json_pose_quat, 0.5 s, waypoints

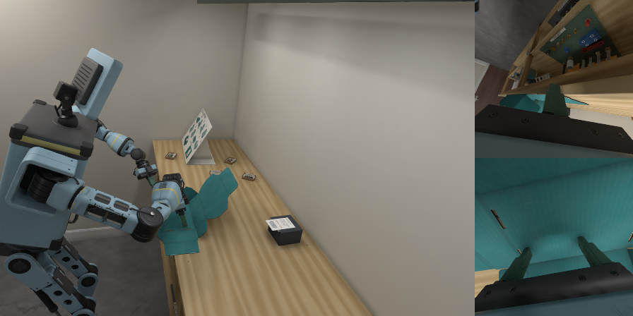R 520 -49 867, 26 0 -97, 1 100 0, 91. L 418 280 854, 36 -65 -66, 87 49 0, 0. Base. Camera 283 -1270 1754, 33 85 -41, 94 -32 10
{"right": {"position": [0.520, -0.049, 0.867], "rotation": [0.130, 0.004, 0.992, -0.001], "gripper": 0.091}, "left": {"position": [0.418, 0.280, 0.854], "rotation": [0.352, 0.461, 0.787, -0.209], "gripper": 0.000}, "base": [0.000, 0.000, 0.000]}

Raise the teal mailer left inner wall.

{"right": {"position": [0.517, -0.049, 0.854], "rotation": [0.123, -0.003, 0.992, -0.002], "gripper": 0.090}, "left": {"position": [0.443, 0.243, 0.880], "rotation": [0.352, 0.461, 0.788, -0.208]}}
